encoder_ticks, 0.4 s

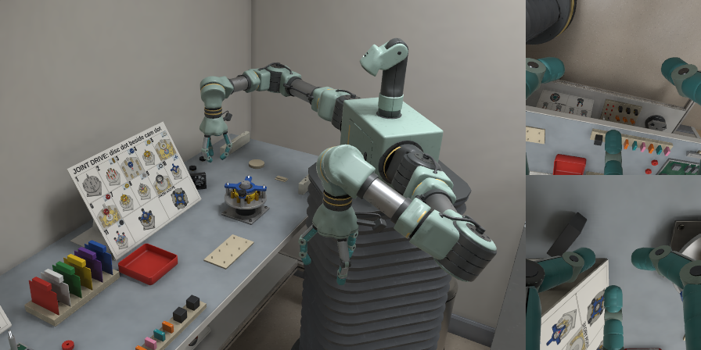R joints 98 72 -94 103 -123 112 70, 438 -435 148, 0 1 -100, -24 97 1, 37, tips 0 -27 147, 23 13 146, -23 13 147. L joints 108 78 -78 123 -128 146 81, 327 392 268, 0 0 -100, 1 100 0, 92, tips 0 54 147, 47 -27 147, -46 -27 146. Torso joints 331. Base. Camera 731 1304 1004, -23 -85 -47, -97 25 1
3163,2868,973,3222,644,3326,2847,37,0,-27,147,23,13,146,-23,13,147,3275,2935,1158,3453,588,3708,2970,92,0,54,147,47,-27,147,-46,-27,146,331,0,0,2048

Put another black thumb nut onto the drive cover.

3198,2861,912,2936,651,3311,2504,37,0,-27,147,23,13,146,-22,14,147,3275,2935,1158,3453,588,3707,2971,92,0,54,147,47,-27,147,-47,-27,146,331,0,0,2048
